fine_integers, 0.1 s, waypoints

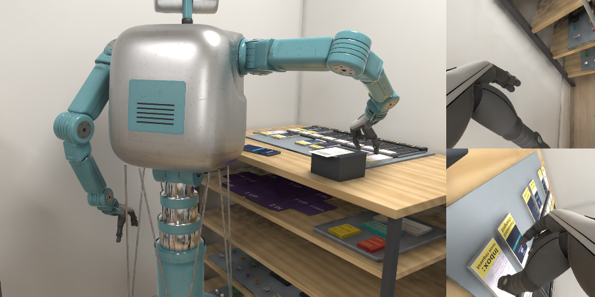R 276 -564 895, 32 -27 -91, 65 76 1, 41, tips 15 8 125, 15 85 126, 6 43 74. L 100 270 532, 14 0 -99, -99 0 -14, 96, tips 15 12 123, 21 -106 124, 4 -106 125. Base. Camera -1183 -568 1200, 92 32 -22, 33 -94 1
27587,-56407,89517,9433,25574,-2000,4080,1542,844,12452,1513,8501,12560,649,4346,7438,9959,27037,53219,-21532,21458,-1486,9600,1513,1196,12310,2122,-10566,12424,406,-10619,12530,0,0,0

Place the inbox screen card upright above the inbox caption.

26781,-56915,88991,9400,25670,-1997,4092,1503,812,12453,1522,8499,12558,650,4363,7392,9918,27068,53219,-21533,21461,-1477,9600,1510,1191,12312,2123,-10561,12426,406,-10614,12531,22,20,5
